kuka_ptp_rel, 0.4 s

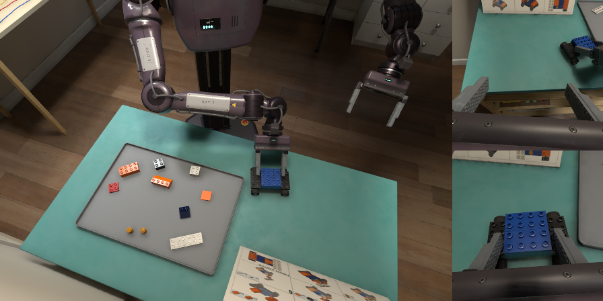R joints 53 4 -84 84 -17 -90 -71, 551 85 53, 78 -19 -60, -23 -97 0, 72. L joints 22 113 -43 114 -12 25 -96, 493 392 200, 61 -46 -64, -61 -80 0, 110. Torso joints 680. Base. Camera 883 -130 807, -50 10 -86, 20 98 0

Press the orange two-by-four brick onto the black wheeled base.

R: PTP_REL {A1 -0.48, A2 0.74, A3 3.34, A4 3.01, A5 -1.50, A6 -2.30, A7 -1.75}
L: PTP_REL {A1 0.01, A2 0.03, A3 -0.01, A4 0.05, A5 0.02, A6 -0.03, A7 0.01}
